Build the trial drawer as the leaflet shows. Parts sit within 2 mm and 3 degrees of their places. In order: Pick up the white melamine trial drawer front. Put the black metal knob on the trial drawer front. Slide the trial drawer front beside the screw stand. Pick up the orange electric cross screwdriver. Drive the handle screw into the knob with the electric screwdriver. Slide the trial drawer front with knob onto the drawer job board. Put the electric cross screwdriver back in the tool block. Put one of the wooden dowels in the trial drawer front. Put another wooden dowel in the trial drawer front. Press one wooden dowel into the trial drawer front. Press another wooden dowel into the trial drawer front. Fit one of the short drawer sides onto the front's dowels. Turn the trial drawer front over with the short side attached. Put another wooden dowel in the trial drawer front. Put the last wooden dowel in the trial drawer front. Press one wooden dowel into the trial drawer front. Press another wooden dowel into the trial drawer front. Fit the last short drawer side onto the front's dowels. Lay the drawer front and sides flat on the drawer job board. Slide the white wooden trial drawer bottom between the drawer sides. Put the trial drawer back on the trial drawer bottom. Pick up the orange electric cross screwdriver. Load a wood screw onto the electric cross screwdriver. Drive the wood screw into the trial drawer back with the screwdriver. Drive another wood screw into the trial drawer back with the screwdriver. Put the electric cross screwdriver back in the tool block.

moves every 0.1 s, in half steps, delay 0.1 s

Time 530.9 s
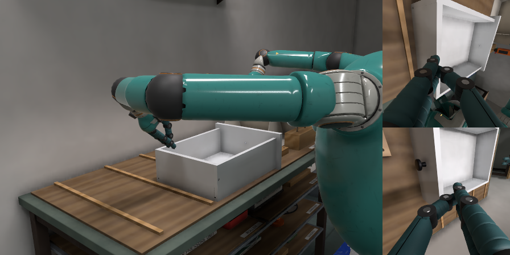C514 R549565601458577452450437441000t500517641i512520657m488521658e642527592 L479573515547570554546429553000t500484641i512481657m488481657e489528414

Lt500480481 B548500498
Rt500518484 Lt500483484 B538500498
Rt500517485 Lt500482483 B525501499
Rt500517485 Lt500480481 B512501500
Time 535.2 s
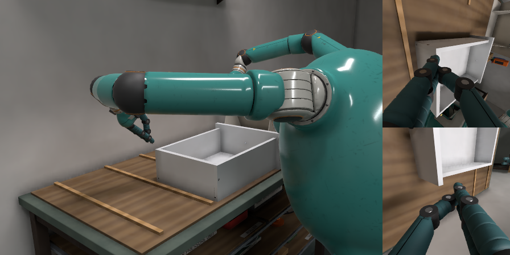C514 R533566615458577452449437442000t500519641i512521657m488522658e620506604 L463573530547570554546428552000t500482641i512481657m488481657e470528431

Rt500516486
Rt500517485 Lt500481483
Rt500516486 Lt500482484
Rt500516485
Rt500516486e491482492 Lt500481483
Re482474490 Lt500482484
R500498500t500516487e486474489
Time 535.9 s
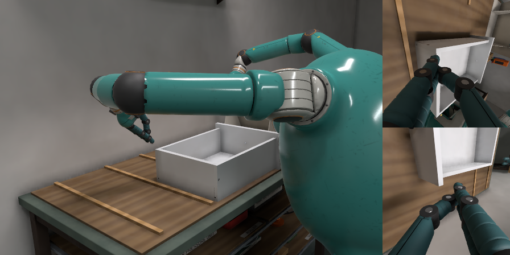C514 R533566615458577452449437442000t500519641i512521657m488523658e619505603 L463573530547570554546429552000t500482641i512481657m488481657e470528431

Rt500516486e483476489 Lt500481483
Rt500516487e479474488 Lt500482484
Re482478488
Re485480487 Lt500481483
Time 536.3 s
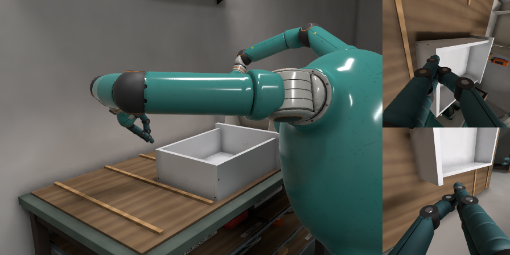C514 R533565615458577452450436442000t500519641i512521657m488523658e615499601 L463573530547570554546428552000t500482641i512481657m488481657e470528431

Rt500516486 Lt500482484
R502504501
Lt500481483
Rt500514487 Lt500482484
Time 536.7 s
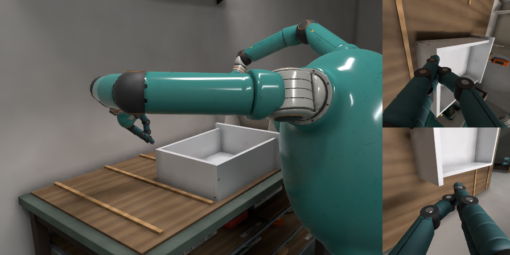C514 R533566615458577452449437442000t500519641i512521657m488523658e613497599 L463574530547570554546428552000t500482641i512481657m488481657e470528431

Rt500515486
R503508500t500516486 L500506500503500497500t500481483
R510530500t500518483e517520511 L503522500512500489500t500482484
R517550504497502500500t500515487e525538520 L503538500520500482500
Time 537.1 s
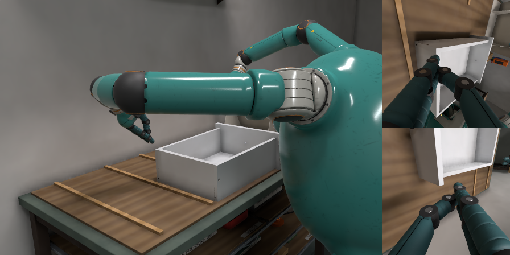C514 R534566616458577452449437441000t500519641i512521657m488523658e613497599 L463574530548569554546428552000t500482641i512481657m488481657e470529431

R521556507t500516486e528542520 L503544500522502479500t500481483
R517552504499502502500t500514488e527540517 L504538501524502481500t500482484
R512558502497502503500e520546517 L504544498522500479500
R507560501496500505500t500514489e509548515 L504542498522500479500t500481483
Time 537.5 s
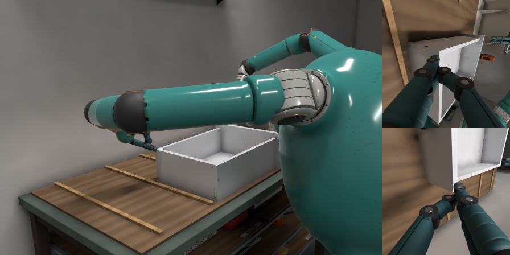C514 R537578616457576452449436443000t500519641i512521657m488523658e619506603 L464582530557552564535415539000t500482641i512481657m488481657e470540429

R503560500496500505500 L504538501520500482500t500482484
R498560499495500506500 L505532504517500486500
R498562499493500505500t500515488 L505530504516500487500t500481483
R497558497495500503500t500514489 L505528504514500486500t500482484
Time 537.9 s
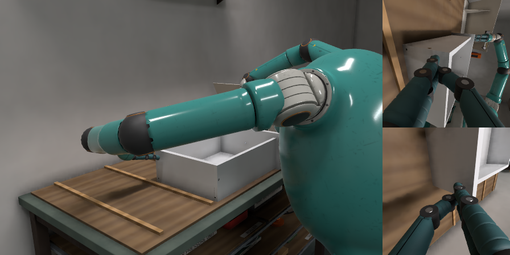C514 R538591616454573449451432445000t500519641i512521657m488523658e619515606 L465590530563534570523406525000t500482641i512481657m488481657e471551430

R495546496496500505500t500515487 L505528504513500487500
R495538493496500505500t500516487 L503524505512500489500t500481483
R495528493496500505500t500518484 L503514503508500494500t500482484
R495520493496502505500t500514488
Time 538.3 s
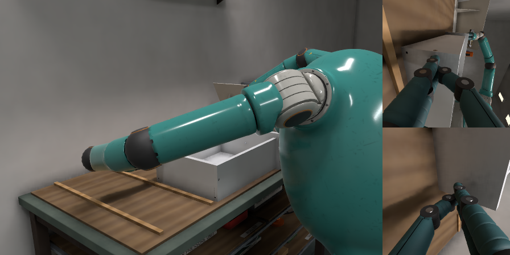C514 R537601615452570446454428448000t500519641i512521657m488523658e617524607 L466595531565521573514402516000t500482641i512481657m488481657e474560434

R498510496t500516486 Lt500481483
R500504497 Lt500482484
Rt500514487
Rt500515487 Lt500481483
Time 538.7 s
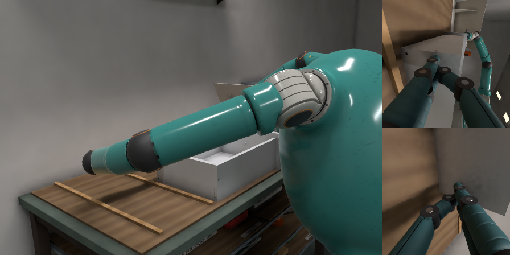C514 R536604614451568446455426450000t500519641i512521657m488523658e616526607 L466596531565519573513402514000t500482641i512481657m488481657e474561434

Lt500482484
R497500497t500518485 L502500501
R494500495t500514488 L503498503t500481483
R492500494t500516487 L503498505t500482484
R494500495t500514489 L502498504
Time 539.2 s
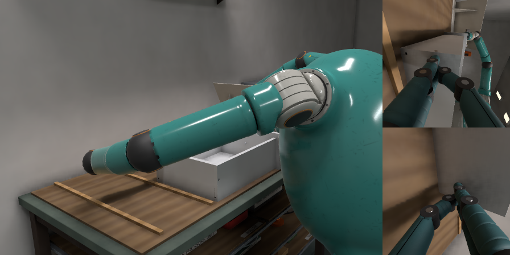C514 R536604614451568446455426450000t500519641i512521657m488523658e616526607 L466596531565519573513402514000t500482641i512481657m488481657e474561434

R495500493499500502500t500516488 L500498500t500481483
R494502492496498502500t500516487 L497498497t500482484
R490504490493498505500t500516487 L495498493
R490504487492500506500t500516486 L494500492t500481483
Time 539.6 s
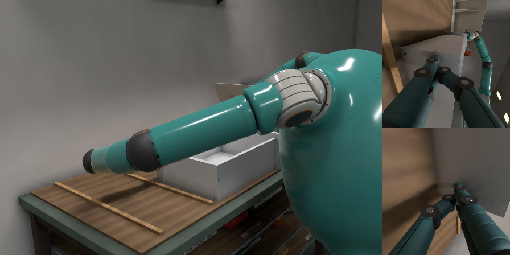C514 R535604613450567445455426450000t500519642i512521657m488521658e616527607 L466595531565520573513402514000t500482641i512480657m488481657e474561434

R491504485492500506500t500514488 L494500492t500482484
R492506488490498510500t500515487 L494500495
R495508491488498511500t500516486 Lt500481483
R496508492485500511500t500518484 Lt500482484
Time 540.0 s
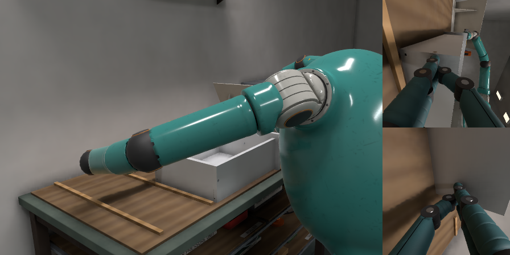C514 R533605612447560441460420455000t500519642i512521657m488521658e616531607 L465595530565519573513402514000t500482641i512480657m488481657e474561433

R496508492485500511500t500514487
R496508492488498511500t500516485m500495499 Lt500481483
R497504495494498508500t500516486m500493499 Lt500482484
Rt500514487m500492499
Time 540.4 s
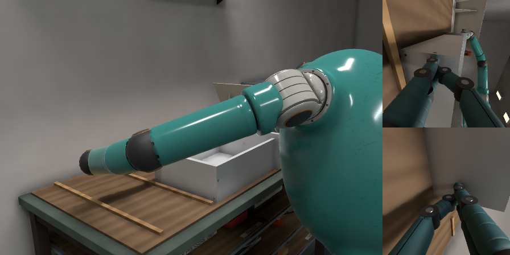C514 R533606611442550436467413463000t500519641i512520657m488521658e616538607 L465595530565519573513402514000t500482641i512480657m488481657e474561433

Rt500515487m500497500 Lt500481483
Rt500515488m500499500 Lt500482484
Rt500514489m500497500e493496499
Rt500517486e486488499 Lt500481483
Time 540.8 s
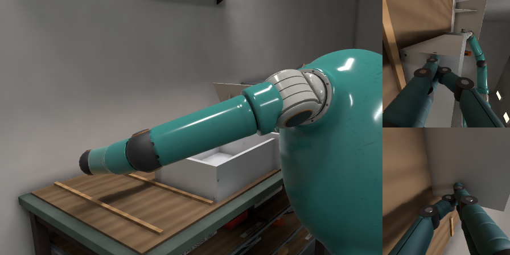C514 R533606611441548435468413464000t500519641i512520657m488521658e616539607 L465595530565519573513402514000t500482641i512480657m488481657e474561433

Re478482498 Lt500482484
Rt500516486e476480498
Rt500514488m500496499e474482497 Lt500481483
Rt500516487m500496500e473484496 Lt500482484
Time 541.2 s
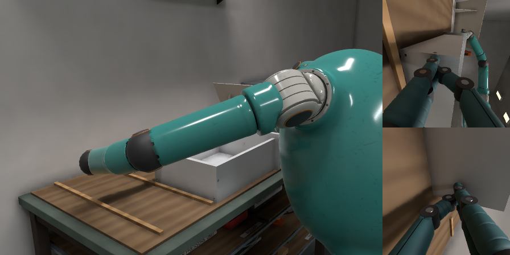C514 R533606611441548435468412464000t500519641i512520657m488521658e612535607 L465595530565519573513402514000t500482641i512480657m488481657e474561433

Rt500514489e471484494
Rt500515488i500495499m500498500e472484493 Lt500481483
Rt500518486i500495498m500499500e477486494 Lt500482484
Rt500516487m500497500
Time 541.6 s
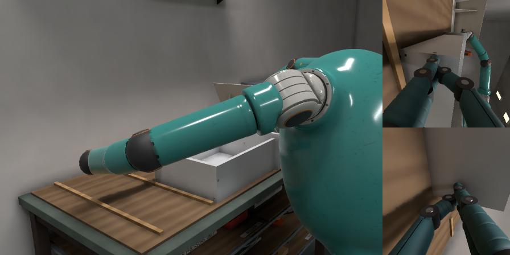C514 R533606611441548435468412464000t500519641i512520657m488521658e607532606 L464595530565519573513402514000t500482641i512480657m488481657e474561434

Rt500516488i500495498 Lt500481483
Rt500514489i500495498m500494499 Lt500482484
Rt500518486i500495498m500495499
Rt500516487i500495499 Lt500481483
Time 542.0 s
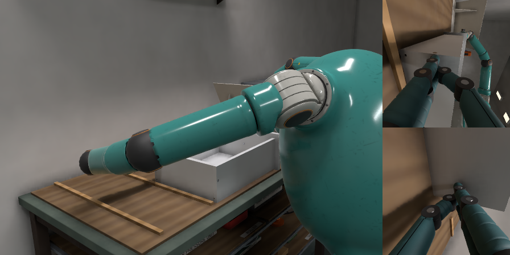C514 R533606611441549435468413464000t500519642i512520657m488521658e605531605 L465595530565519573513402514000t500482641i512480657m488481657e474561433

R497500495497498500500i500495499m500496500 Lt500482484
R495502493495498503500t500514488 L503500503500498500500
R494504492495498506500t500515487 L505500504t500481483
R493504489495498506500 L505500504t500482484
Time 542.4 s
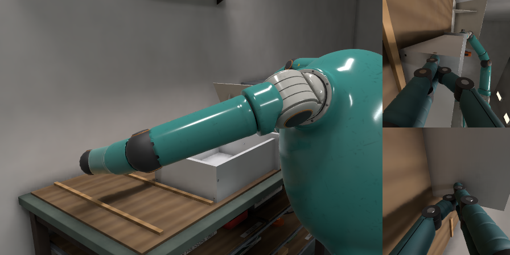C514 R533607611441546434469411466000t500519642i512520657m488521658e605532605 L465595530565520574513402515000t500482641i512480657m488481657e474561433

R492506488493498505500t500518484m500495499e504524501 L506500505
R489506485493498505500t500514487m500493499e504526501 L508500506t500481483
R489506485493498505500t500516486m500492499e501524498 L510500510t500482484
R488506483493498505500m500491499e498522499
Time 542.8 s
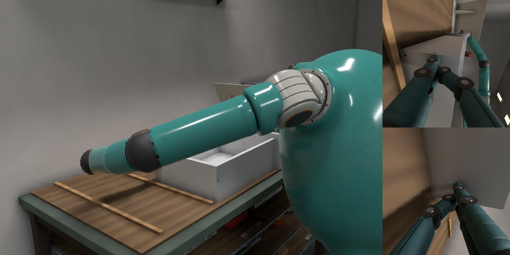C514 R533607611439541432473409469000t500519642i512520657m488520657e606537605 L465595530564520574514402515000t500482641i512480657m488481657e474561432

R487508481495498503500t500515487m500490499e497518497 L511502512t500481483
Rt500516486m500490498 Lt500482484
Rt500517485m500489498 Li500506499
Rt500519483m500487497 Li500507499
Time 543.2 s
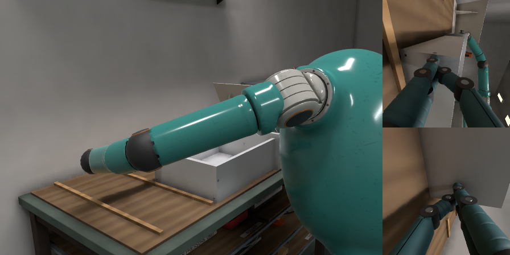C514 R533607611438537431476407472000t500519641i512519657m488519657e607541605 L465595530564521574514402515000t500482641i512481657m488481657e474560432

Rt500515487i500495499m500493499 Li500508499
R487506481t500517486i500494499m500497500 L513500513i500509498
R482508478t500516487i500493499m500499500 L516500516t500481484i500510498
R479508475t500514489i500492498m500496500 L519500518t500482485i500508499
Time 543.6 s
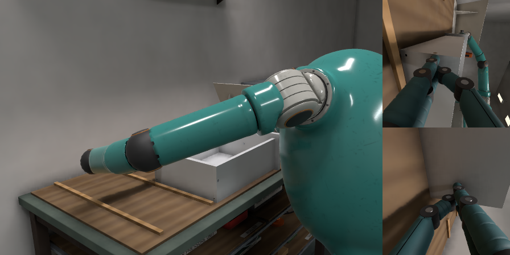C514 R533607611438537431476407472000t500519641i512519657m488519657e607541605 L465595530564521574514402516000t500482641i512481657m488481657e474560432

R474508471i500491497m500494499e497502500 L522500523
R473510467t500515488i500491497m500493499 L525500526i500509498
R470512465i500491497m500494499 L527502527t500483486i500512498
R466514462t500515487i500498500 L529502531i500513497
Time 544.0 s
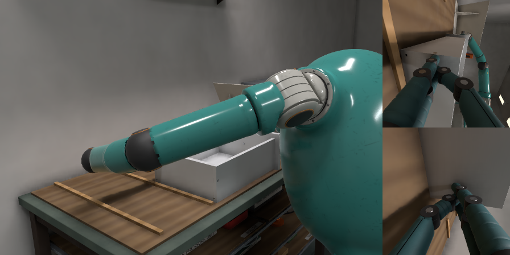C514 R532607610438537431476407472000t500519641i512516656m488518657e608542605 L465595530563523575515403517000t500481641i512480657m488480657e474560431

R465514461t500515487i500500501m500494499 L533502535
R465514458t500517484m500494499 L535502536t500484487i500515497
Rt500514487m500492498 Lt500484488i500513498m500505499
R463512457t500516485i500497500m500492498 Li500514497
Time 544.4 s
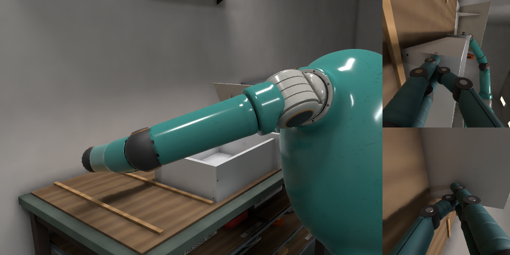C514 R532608610437537432476407472000t500519641i512515657m488516657e608542605 L465595530562524575515403518000t500481641i512481657m488481657e474559431

Ri500497500m500491498 Lt500484488i500517496m500505498
Rt500515487i500498500 Li500521495
R466510462t500516486i500501500 L535502534t500484487
R473508467t500517486i500500499m500492498 L530500530t500485487i500519496
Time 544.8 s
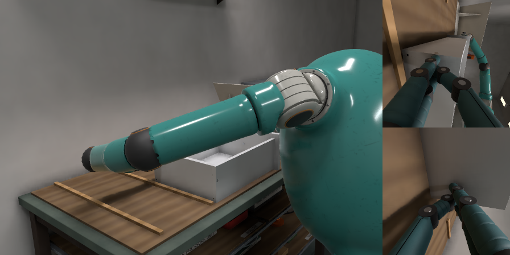C514 R532608610438537431476407472000t500517642i512512656m488514656e608542605 L465595530562524575516403519000t500481642i512482657m488480657e473559431

R477506471503498497500t500519484i500498500m500491498 L527500524t500484487i500520495
R482504478t500516488i500498499m500490498 L520500519t500482484i500521495
R487502484503498497500t500518487i500497498m500498500 L517500514t500486488i500523495
R493502489503500497500t500517488i500499498m500500501 L512498510t500484486i500524494
